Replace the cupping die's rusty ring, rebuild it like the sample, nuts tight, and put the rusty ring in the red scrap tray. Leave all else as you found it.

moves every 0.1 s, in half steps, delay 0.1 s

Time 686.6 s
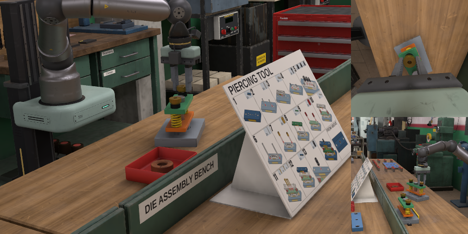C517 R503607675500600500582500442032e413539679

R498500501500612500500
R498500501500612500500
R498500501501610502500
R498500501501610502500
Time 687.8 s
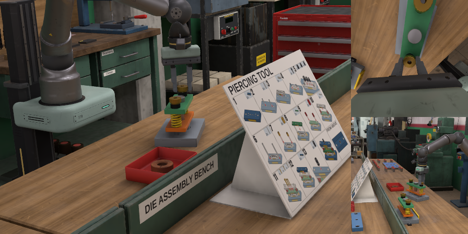C517 R503607675500600500400500500032e419522696

R498500501500610500500e501500502
R498500501500606500500e501498502
R498500501500598500500e499500498
R498500501500582500500
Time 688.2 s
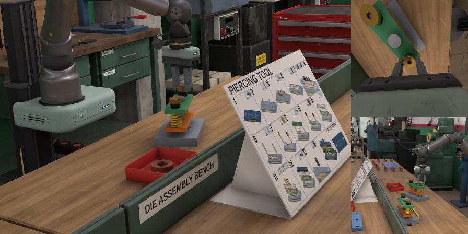C517 R503607675500600500432500573032e419521696

R498500501500548500500
R498500501500516500500
hold
hold
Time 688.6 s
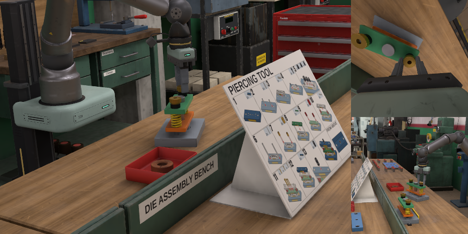C517 R503607675500600500466500594032e420521697

R500500500500500500500
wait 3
R500500500500496500512
R498500501500490500500
R498500501500462500500
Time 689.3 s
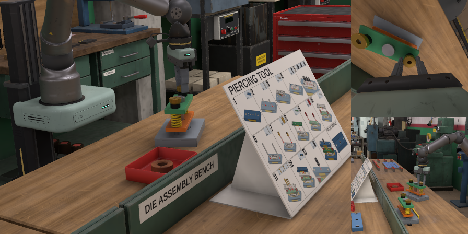C517 R503607675500600500465500594044e420521697

R500500500500430500500
R500500500500408500500
R500500500502398499500
R500500500500392500500
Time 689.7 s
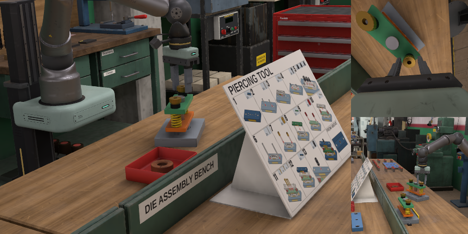C517 R503607675500600500426500568044e418524693

R500500500500392500500
R501500502500392500500
R499500498500390500500
R500500500500390500500
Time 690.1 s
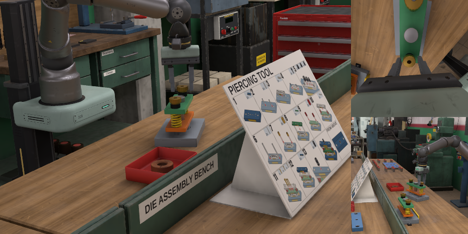C517 R503607675500600500400500491044e415530686

R500500500500392500500
R500502500500392500500
R500502500500392500500
R500500500500390500500
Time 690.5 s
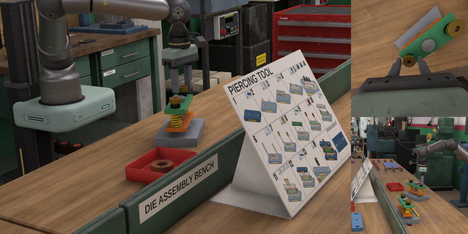C517 R503607675500600500440501420044e413538680

R500500500498390501500
R500500500498392501500
R500500500500392500500e500536480
R500500500500392500500
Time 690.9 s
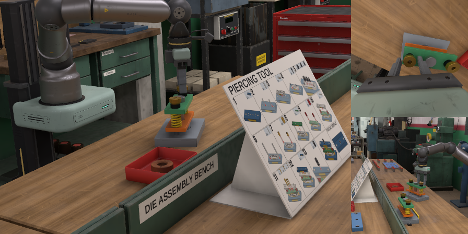C517 R503607675500600500519500402044e412545676

R500502500500392500500
R500500500500390500500
R500500500500390500500
R500500500500392500500e503508497
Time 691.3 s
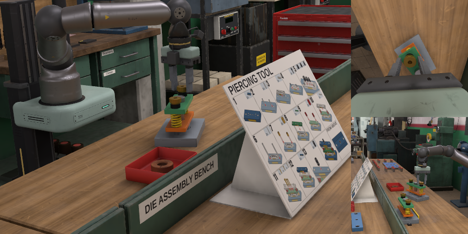C517 R503607675500600500586500449044e412552672

R501500502500392500500
R500500500500392500500e501496502
R500502500500392500500
R500498500500402500500
